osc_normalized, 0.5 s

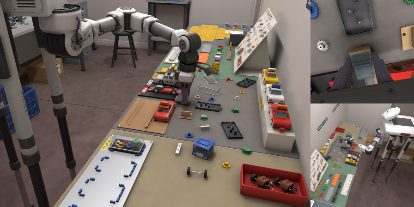R 668 61 824, 0 1 -100, -26 -97 -1, 36. Base. Camera 555 -916 1322, -1 88 -47, 100 1 1

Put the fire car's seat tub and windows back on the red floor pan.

[-0.264, 0.300, 0.296, -0.013, 0.013, 0.012, 0.43, 0.000, 0.000, 0.000]
